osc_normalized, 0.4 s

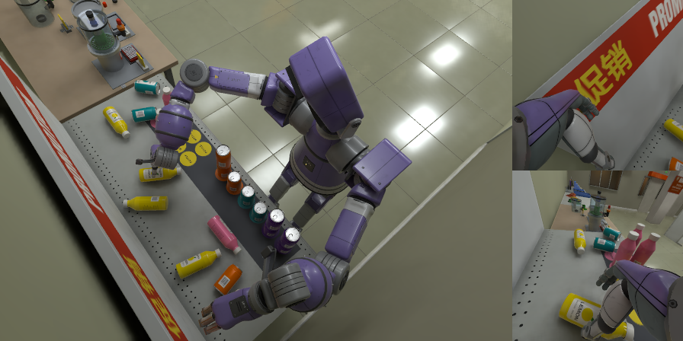R 479 -401 96, 36 -6 -93, -51 -85 -14, 76, tips 15 2 124, 21 92 126, 4 92 125, -12 93 122. L 578 197 400, 16 -1 -99, -93 33 -15, 77, tips 15 -1 125, 21 -93 125, 4 -92 125, -13 -93 121. Base. Camera 572 218 1214, -32 -28 -90, -77 64 7

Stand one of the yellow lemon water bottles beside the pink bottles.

[-0.002, -0.001, -0.048, 0.000, 0.000, 0.000, -0.57, 0.000, 0.000, 0.000, 0.000, 0.000, 0.000, 0.000, 0.000, 0.000, 0.000, 0.000, 0.000, 0.000, 0.000, 0.000, 0.000, 0.000, 0.000, -0.60, 0.000, 0.000, 0.000, 0.000, 0.000, 0.000, 0.000, 0.000, 0.000, 0.000, 0.000, 0.000, 0.000, 0.000, 0.000]
